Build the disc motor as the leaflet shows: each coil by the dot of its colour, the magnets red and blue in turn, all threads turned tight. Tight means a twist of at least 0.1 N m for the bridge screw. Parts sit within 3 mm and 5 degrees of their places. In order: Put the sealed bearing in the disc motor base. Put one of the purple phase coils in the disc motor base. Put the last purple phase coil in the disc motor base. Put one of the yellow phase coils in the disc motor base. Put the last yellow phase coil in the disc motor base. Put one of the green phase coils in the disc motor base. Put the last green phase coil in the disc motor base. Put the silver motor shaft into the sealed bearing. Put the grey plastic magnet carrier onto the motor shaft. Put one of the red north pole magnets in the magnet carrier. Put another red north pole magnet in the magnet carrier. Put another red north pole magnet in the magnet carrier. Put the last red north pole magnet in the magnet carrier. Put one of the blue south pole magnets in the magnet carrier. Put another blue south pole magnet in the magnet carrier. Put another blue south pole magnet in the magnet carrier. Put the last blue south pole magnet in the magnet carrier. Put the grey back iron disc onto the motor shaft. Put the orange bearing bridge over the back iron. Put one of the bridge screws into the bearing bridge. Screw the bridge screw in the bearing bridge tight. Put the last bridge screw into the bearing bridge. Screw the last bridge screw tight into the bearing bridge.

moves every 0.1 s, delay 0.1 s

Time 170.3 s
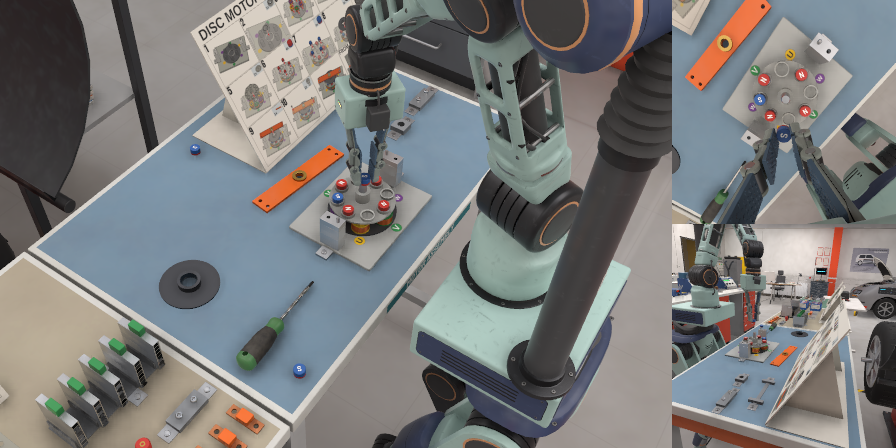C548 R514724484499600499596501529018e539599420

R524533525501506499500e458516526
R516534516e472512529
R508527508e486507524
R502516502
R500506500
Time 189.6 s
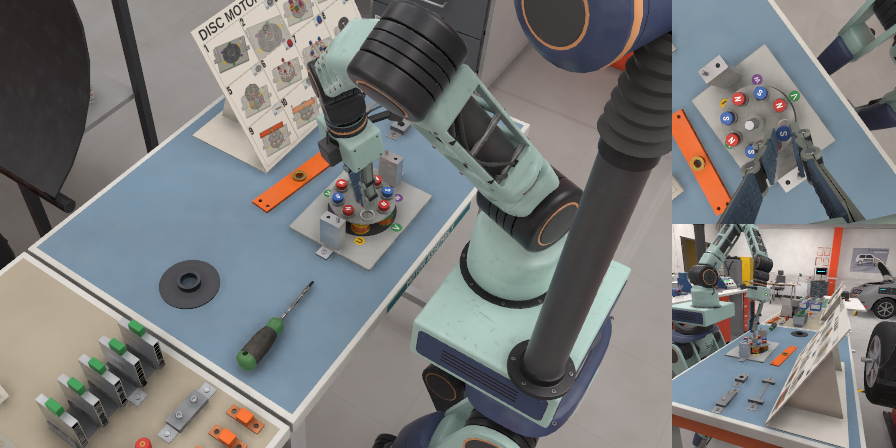C548 R513737480519598511556499417018e516612406

hold
hold
hold
R499502500
R499504500
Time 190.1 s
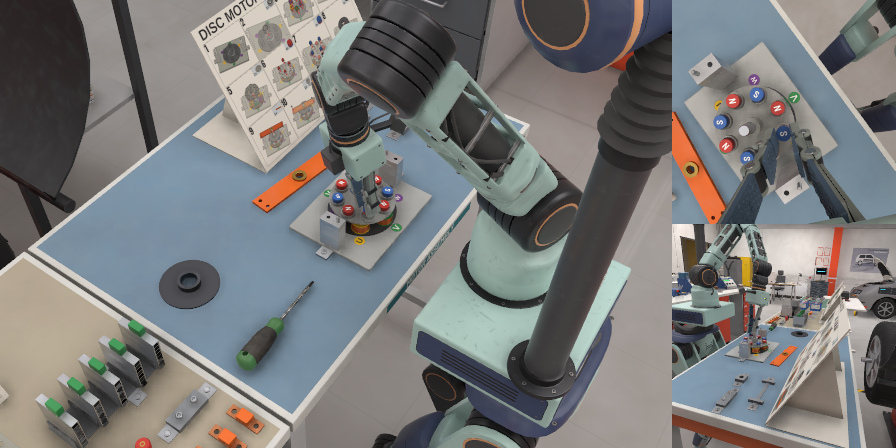C548 R514740480518598512556499417018e514613408

R499505500
R500506500
R500506500
R500505500
hold
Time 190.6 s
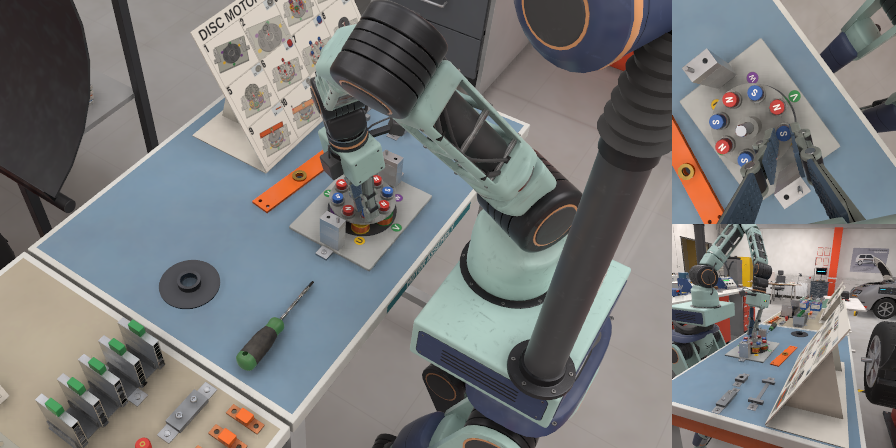C548 R513743480519598512556499417018e512614409

hold
hold
R500501500500500500510
R500501500500500500507
hold
